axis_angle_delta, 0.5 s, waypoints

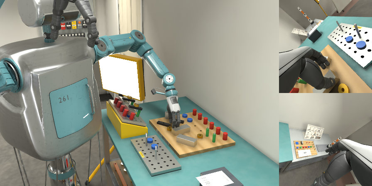R 452 -281 661, 0 0 -100, 100 0 0, 96, tips 15 -12 123, 21 106 124, 4 106 125. L 326 472 85, 0 0 -100, -77 64 0, 38, tips 15 -20 124, 24 -73 126, 6 -73 125. Base. Camera 896 -704 767, -51 78 -37, 84 54 -2

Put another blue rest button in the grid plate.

right position: 0.0 0.0 0.0
left position: 1.7 16.9 -0.7; rotation: 0.01 0.00 1.00 19.6; gripper: 3.8; thumb: 0.0 0.1 0.0; index: 0.0 0.1 0.0; middle: 0.0 0.0 0.0
base: 0.0 0.0 0.0
